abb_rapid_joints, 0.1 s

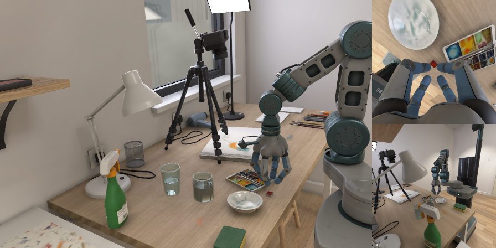R joints 56 -71 -11 146 0 45 105, 360 -81 66, 0 0 -100, 0 -100 0, 27, tips 0 -23 157, 23 0 157, 0 23 157, -23 0 157. Torso joints 470. Camera 36 843 578, 55 -78 -30, -83 -56 -7
MoveAbsJ [55.8,-71.0,-10.6,145.7,0.0,45.0,105.2], vmax, fine, tool0;
g_MoveTo 27.5;
Set_thumb [0.0,-23.2,157.1];
Set_index [23.2,0.0,157.2];
Set_middle [0.0,23.2,157.2];
Set_ring [-22.9,0.0,157.3];
Set_torso [469.6];

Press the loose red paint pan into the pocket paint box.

MoveAbsJ [55.7,-70.8,-10.4,145.8,0.0,44.8,105.1], vmax, fine, tool0;
g_MoveTo 28.2;
Set_thumb [0.0,-24.0,157.2];
Set_index [23.9,0.0,157.6];
Set_middle [0.0,23.9,157.6];
Set_ring [-23.7,0.0,157.6];
